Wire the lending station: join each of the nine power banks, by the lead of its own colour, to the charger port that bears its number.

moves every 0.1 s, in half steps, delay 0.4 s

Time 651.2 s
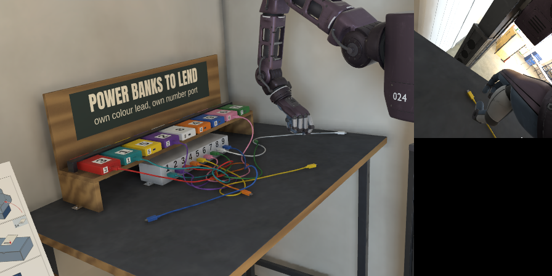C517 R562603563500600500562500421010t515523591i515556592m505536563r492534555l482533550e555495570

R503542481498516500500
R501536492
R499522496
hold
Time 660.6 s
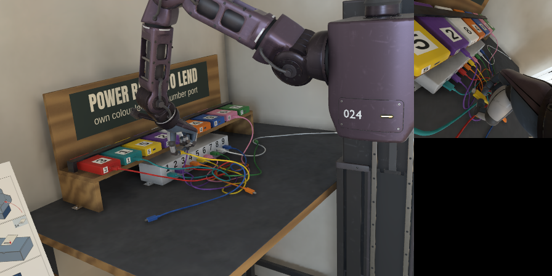C517 R475600535500600502561499579002t515528590i516548592m505538552r491536547l482535543e484495502

R477502520
R484500513
R493500505
hold
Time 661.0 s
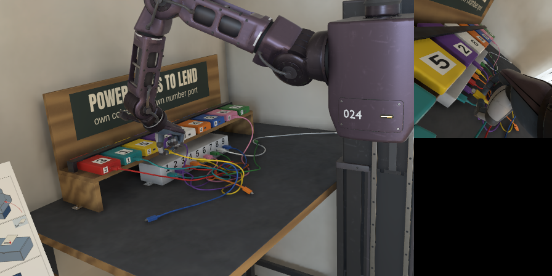C517 R466601542498599511563492577002t515528590i516548592m505538552r491536547l482535543e481501504

hold
hold
hold
R496498503
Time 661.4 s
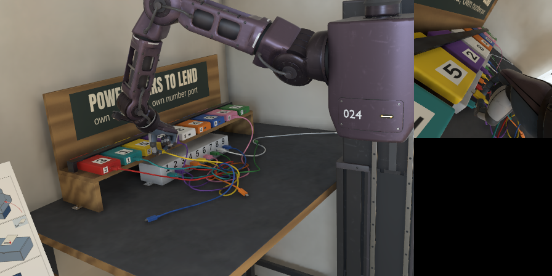C517 R462601544498599511563492577002t515528590i516548592m505538552r491536547l482535543e480502505

R493496505
R493496505
R494498503
R494500503
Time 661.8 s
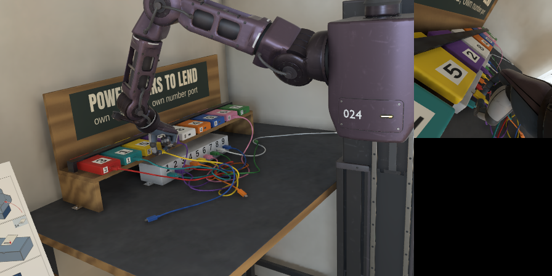C517 R462601544498599512563492577002t515528590i516548592m505538552r491536547l482535543e480502506

R495498505
hold
R496500503t504510496i502490494
hold
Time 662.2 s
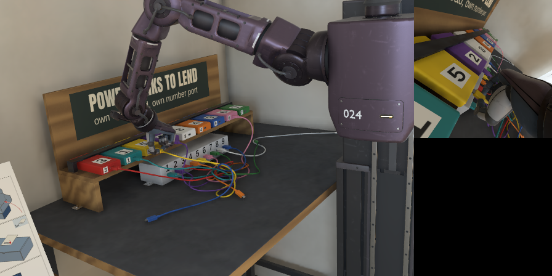C517 R461601545498599511563492577002t515528590i516548592m505538552r491536547l482535543e480503506

hold
Ri498489493
hold
hold
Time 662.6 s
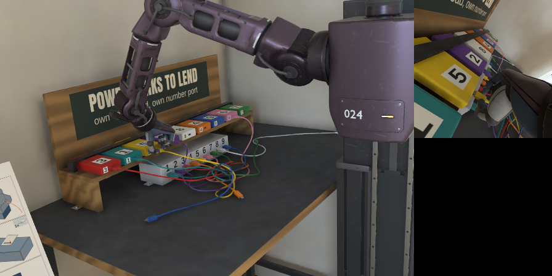C517 R460601546498599512563492577002t514529590i519548592m505538552r491536547l482535543e480503507

Rt504510495i501491494
hold
hold
R498498502510500513500t503512494i502490494
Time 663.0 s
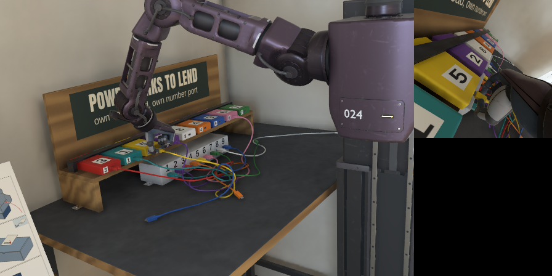C517 R460601546498599511563492577002t515528591i515548592m505538552r491536547l482535543e480503507

R498498502518500524500t504517490i504485490
R496498499517500522500t504518489i504485489e489500455
R494498499513500516500t504519489i504484489
R495498505
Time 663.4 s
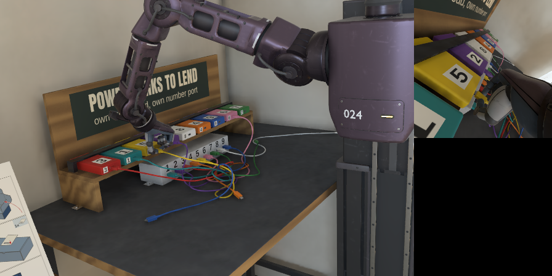C517 R460601546497599512563492577002t515528591i515548591m505538552r491536547l482535543e480503505

R497498509
R495498505
hold
hold
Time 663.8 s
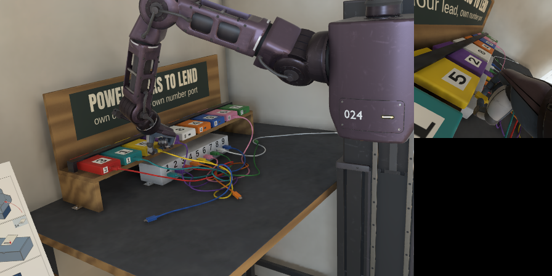C517 R459601546484596523564493576002t516528590i515548591m505538552r491536547l482535543e478503498

hold
hold
hold
R495498505493500507500t504522485i505480484
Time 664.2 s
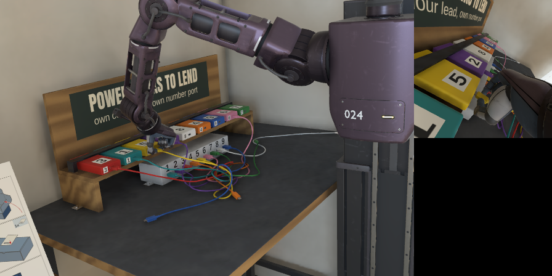C517 R459601546483596523564493576002t515529591i515548592m505538552r491536547l482535543e478503498

R493498505486500512500t504523484i505479483
R491498505484500515500t505524484i506478483
R489498506486500512500
R489498510497498505500
R492498511507498495500
R491498507518500487500
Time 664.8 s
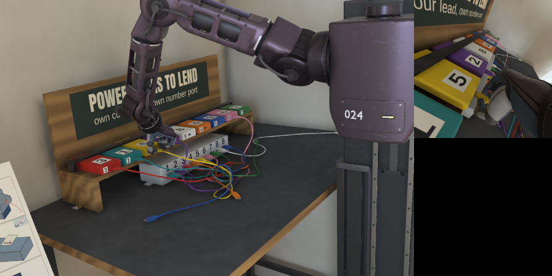C517 R459601546478596517565501576001t515529591i515548592m505538552r491536547l482535543e480501501

R488498504524500482500
R490498503522500483500
R493498505516500487500
R493498505502500500500
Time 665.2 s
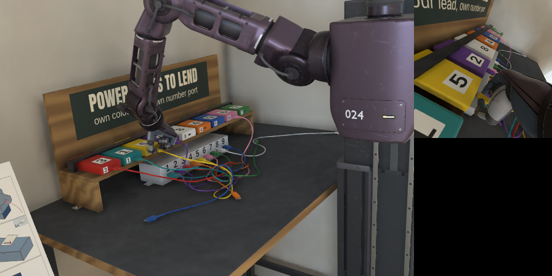C517 R458601547478596517564501577001t514529591i515548592m505538552r491536547l482535543e479502501

R495498505488500512500
R495496505488498512500
hold
hold
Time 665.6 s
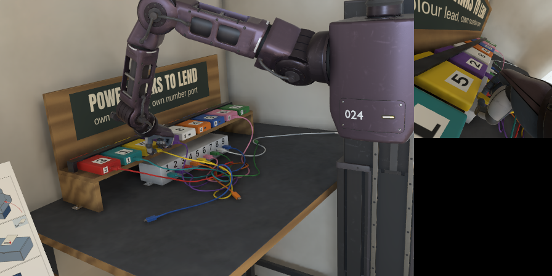C517 R458601547488595529564485575001t514530590i515548592m505538552r491536547l482535543e477506498

R495498505500500500500t504518489i504482487
Rt501506497i501493496
Rt500499500i500501500
Rt501497500i500503500
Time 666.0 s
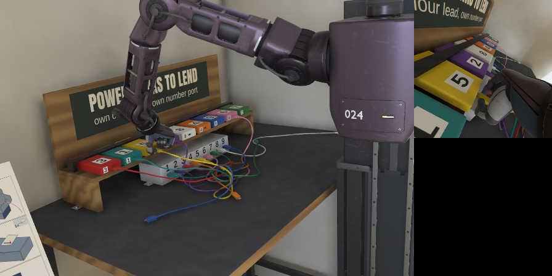C517 R458601547483596523564493576001t514530591i515548592m505538552r491536547l482535543e478504499

Rt501495500i499505500
Rt501494500i499506499m500499504r500499503l500499503
Rt500496500m500498506
Rt500499500i500502499m500499507r500498506l501498505
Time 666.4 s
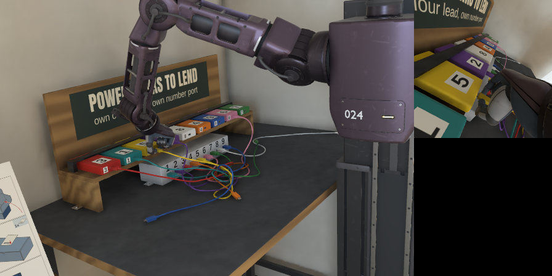C517 R458601548483596523564493576003t513528591i515549593m505538552r491536547l482535543e478504500

Rt500501500i500499500m500500506r500499503l500499502
Ri500499500
R504500497r500500502l500500501
R506500497m500500501r500500503
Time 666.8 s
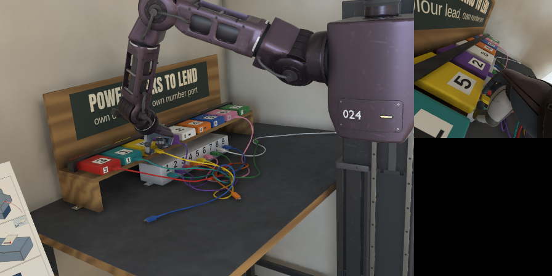C517 R457601548483596523564493576010t514523591i514555592m505537557r491535549l482534545e478504500

R508498497m500500501r500500502
R507498495r500500502l501500501
R509498493l500500501
R511500490l500500501
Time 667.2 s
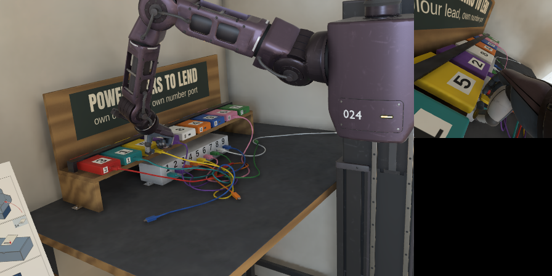C517 R457601548483596523564493576009t514524591i514555592m505537561r492534553l482533547e478504499

R514500488l500500502
R518498487
R518498487
hold
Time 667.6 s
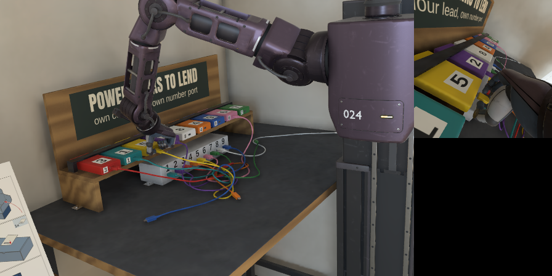C517 R459601547483596523564493576009t514524591i514555592m505537562r492534555l482533549e478503498

hold
hold
R504504501t501505500i501495500
R507506503
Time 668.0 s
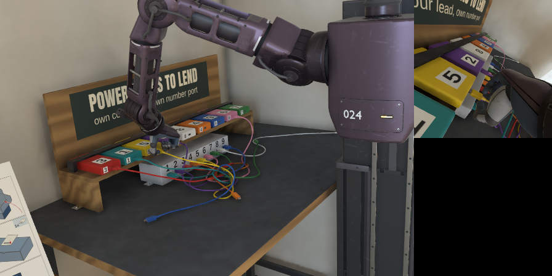C517 R462601545483596523564493576009t514524591i514555592m505537562r492534555l482533550e478502496

R505508503t500504500i500495500
R505506503i501495500
Ri501495500
Rt500501500i501495500
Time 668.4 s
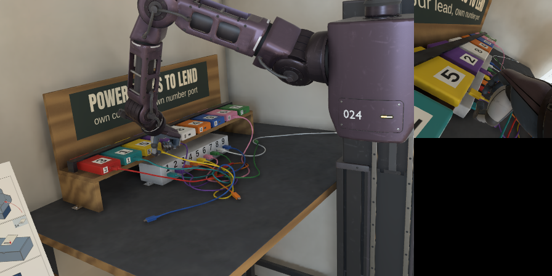C517 R462602545483596523564493576006t515526591i515553592m505537562r492534555l482533550e478502496

R502500500t500499499i500499499
Rt501502498i500497497m500500499r500500499l501500499
Rm500500497r500500497l501500498
Rt501504499i501496498
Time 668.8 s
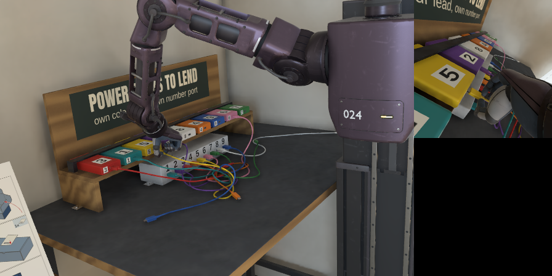C517 R463603545483596523564493576001t514528591i516547592m505537562r492534555l482533550e478503497

Rt501504499i501496499m500500497l500500498
Rt501505498i501495498m500500497r500500498l500500498
Rt501507497i501493497r500500498
R498498498t501510495i501491494m500500497r500500498l501500498
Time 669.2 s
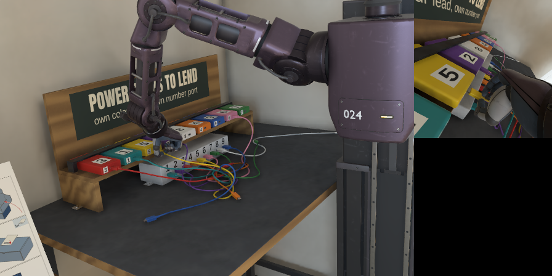C517 R463603546483596523564493576001t514528590i516546591m506537560r492534554l482533549e478503497

R498496498t502511495i502490494r500500498
R494494499m500500498r500500498l500501498
R488492498t502509495i499490494m500500498r500500498
R490492498m500500498r500501498l500500498
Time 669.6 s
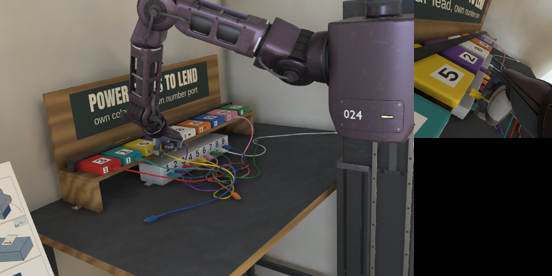C517 R463603546483596523564493576000t514529590i516546592m506537557r492534551l482533547e478503497

R488492498t503509495l500501498
Rm500501498
hold
Rt503510495i502489494r500501499
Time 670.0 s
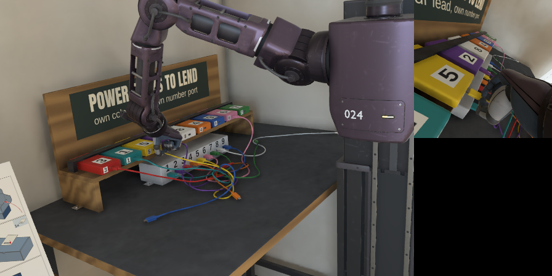C517 R463602545483596523565493576000t513532589i516544591m506537555r492534549l482534545e478503497

hold
Rt503511494i502488493
Rt503513492i503486491
R488496504
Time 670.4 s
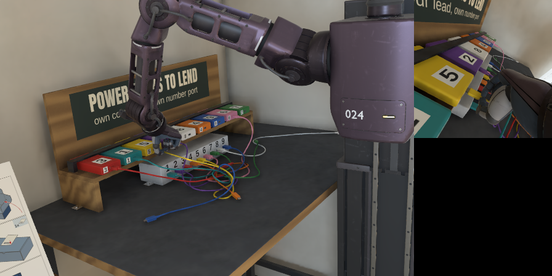C517 R463602544483596523565493576000t513532590i516544591m506538552r492535548l482535543e478503497

R486496502
R484496500
R484498504
R489498508
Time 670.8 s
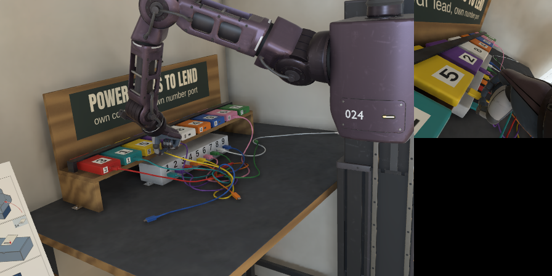C517 R462602544483596523565493576000t513532590i516544592m506538552r492536547l482535543e478503497

R487498506
R484496502
hold
R484498504
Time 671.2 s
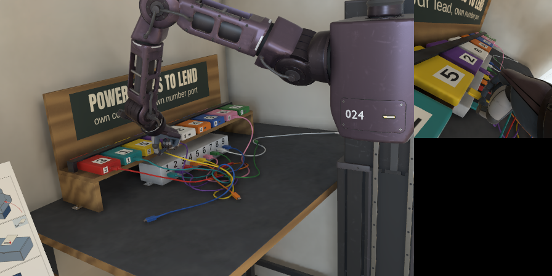C517 R462601544484596523565493576000t513532590i516545592m506538552r492536547l482535543e478503497

hold
hold
R487498506491498509500
R485498506482498515500
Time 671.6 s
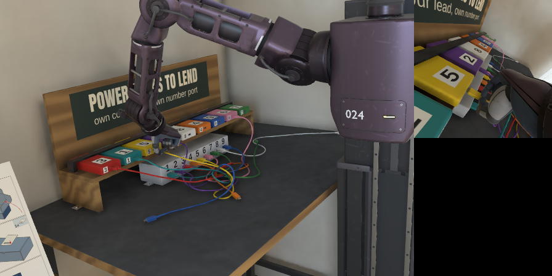C517 R462601544484596523565493576000t513532590i516545592m506538552r492536547l482535543e478503497

R484496504476500518500
R483496505480500517500
R485496506495498507500
R487496510509498495500
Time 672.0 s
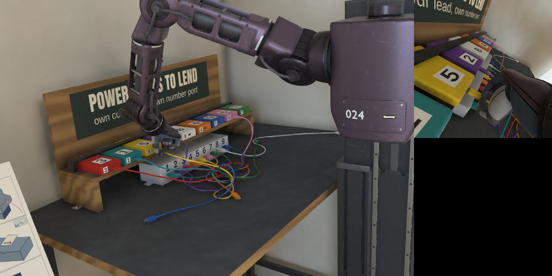C517 R462601544480596519565498576000t513532590i516545592m506538552r492536547l482535543e480501499

R487498508517498489500
R486500504518500487500
R488498500518500487500e482524474
R488498500518498487500
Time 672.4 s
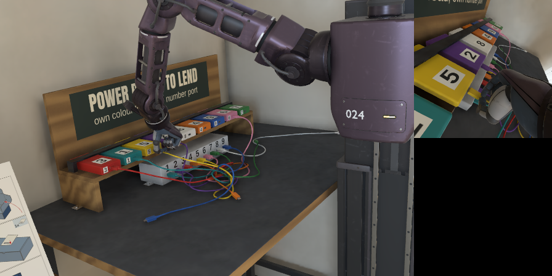C517 R462601544474596511564509576000t513532590i516545592m506538552r492536547l482535543e481499501

R488498500520498485500
R490500502518500487500
R490500503500500500500
R491500505484498513500
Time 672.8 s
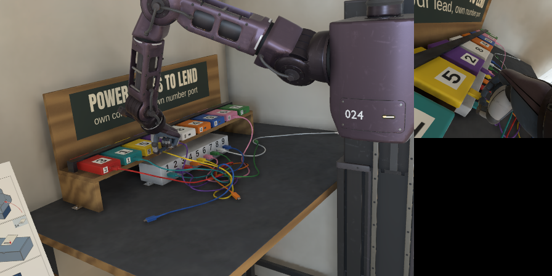C517 R461601545483596523565493576000t513532590i516545592m506538552r492536547l482535543e478503496

R493498505484498515500
hold
hold
hold
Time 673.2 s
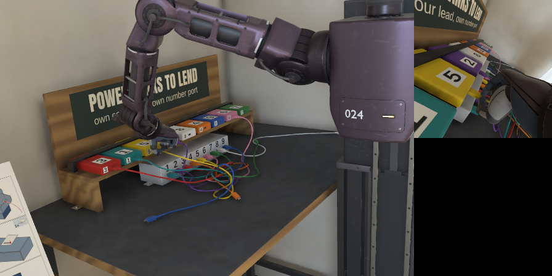C517 R461601545488595528564486575000t513533590i516545592m506538552r492536547l482535543e477504496

R490500503
hold
hold
hold
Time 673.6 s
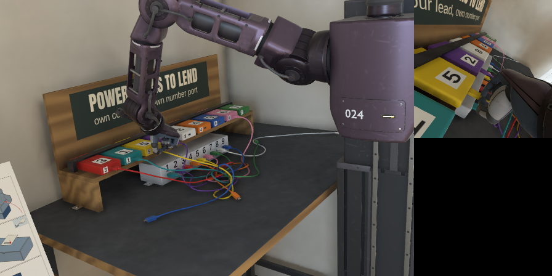C517 R461601545483596523565493576000t513532590i516545592m506538552r492536547l482535543e478502497

hold
hold
R491500505
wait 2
Rt503511493i503487491m500500501
R493500505t502503497i501496496m500499504r500499502l500500501
Rt501494500i499507499m500497507r500499506l500499504
R495500505t501491501i498511500m500499508r500498507l501498506
R499500504t501490502i498512501
R502498502t501492501i499511501r500500503l500499503
R508494497t501497500i500503500m500500502
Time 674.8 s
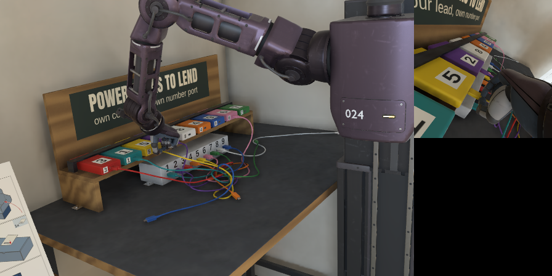C517 R461601545483596523565493576000t513532590i516545592m506537554r492535548l482535543e478502497

R507488493i500499500l500500501
R507486493496498499500t500501500
R509488495491498497500
R511488492487498494500
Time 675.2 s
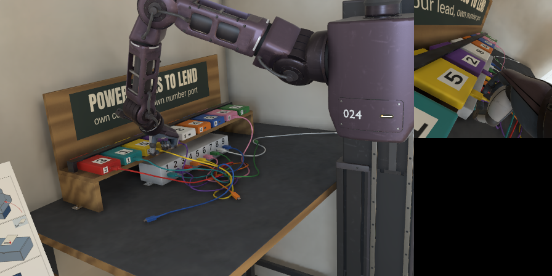C517 R461601546483596523564493576012t514522591i514558592m506537561r492534555l482533549e478502496

R514486488482496491500
R513486490485496492500
R511490492489496496500
hold
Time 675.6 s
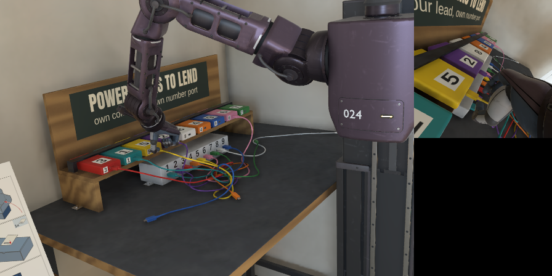C517 R462599544484597519563495577011t515523591i514556592m506536562r492534555l482533550e481498499

R502498498498500498500
hold
hold
R513490490497500496500
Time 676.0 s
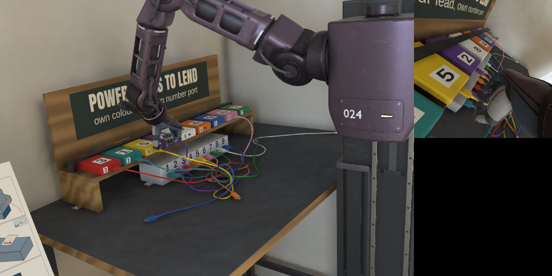C517 R465596542488599509561500579010t515523591i514556592m506536562r492534555l482533550e484494502

R525482478495500493500
R539472464492496487500
R545470451489490483500
R531480449492478487500
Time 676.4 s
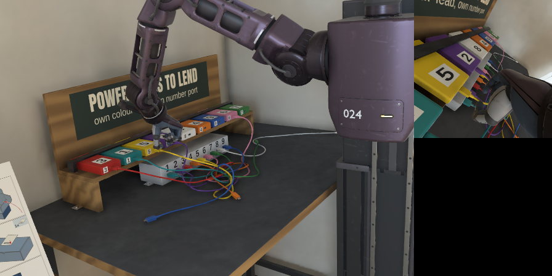C517 R465596542489599508561500579010t515523591i514556592m506536562r492534555l482533550e485494503

R507494454495468495500
R495504456498464498500e498494476
R491506457500464498500e498498486
R490506459500464500500e499500494
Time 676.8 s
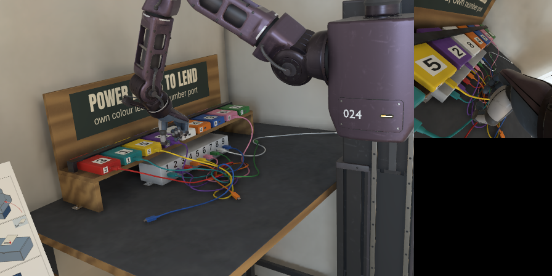C517 R473591534498600501557500582010t515523591i514556592m506536562r492534555l482533550e489487501

R490506461500464500500e500500500
R492506459500462500500e501502504
R492506459500464500500e499504508
R492506459500464500500e498506512
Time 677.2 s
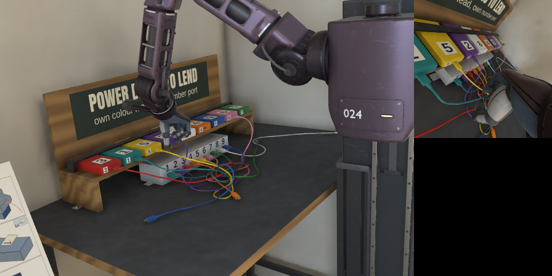C517 R472592525500600500533500594010t515523591i514556592m506536562r492534555l482533550e489486497

R492506459498464500500e497508517
R492506459498462500500e497510519
R490506459500462502500e495514523
R492506459500464502500e494518525
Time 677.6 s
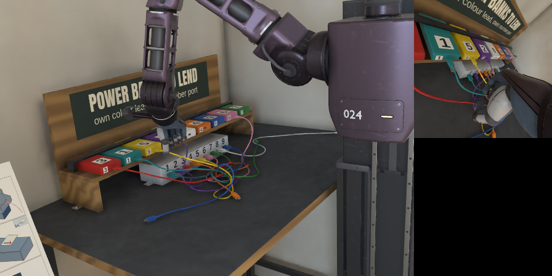C517 R469593516500600500507500600010t515523591i514556592m506536562r492534555l482533550e489486498

R492506459500464500500e491518524
R490508459500464500500e490516512
R490512459500464500500
R490528459500470500500
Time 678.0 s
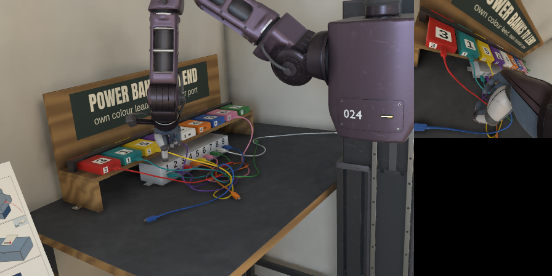C517 R467595508500600500479500598010t515523591i514556592m506536562r492534555l482533550e488489502

R490544459498478500500
R489546469498488500500
R493536483
R499518492
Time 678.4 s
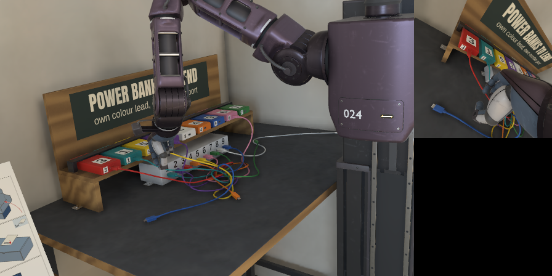C517 R464597499500600500454500589010t515523591i514556592m506536562r492534555l482533550e484494503

hold
hold
R502500500
R502500500
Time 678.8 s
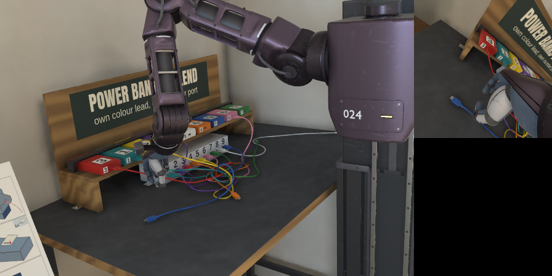C517 R462606494500600500448500585010t515523591i514556592m506536562r492534555l482533550e479502502

R497504496
R487512492
R482524491500502500500
R487536494e483538493
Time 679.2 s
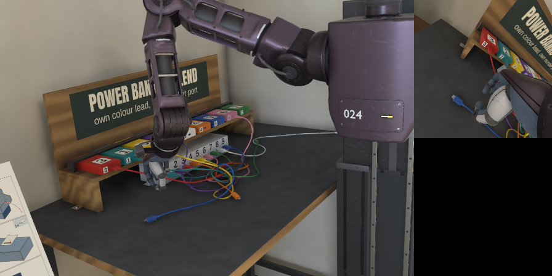C517 R462606494500600500448500585010t515523591i514556592m506536562r492534555l482533550e479502502

R493540495
R499540496
R502540500500500502500
R502540500
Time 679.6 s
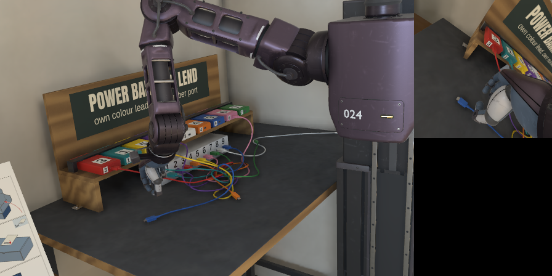C517 R459611492500600500449500586010t515523591i514556592m506536562r492534555l482533550e477508502

R502538500
R502532498
R502524500
R502516500
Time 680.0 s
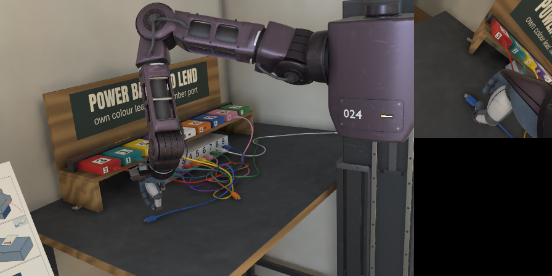C517 R459620492500600500449500586010t515523591i514556592m506536562r492534555l482533550e474517501

R502510500
hold
hold
R497500494500502498500
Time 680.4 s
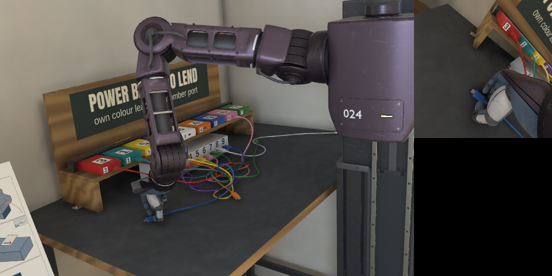C517 R459626492500600500449500586010t515523591i514556592m506536562r492534555l482533550e473522501

R495500493
R495500495500502500500
hold
hold
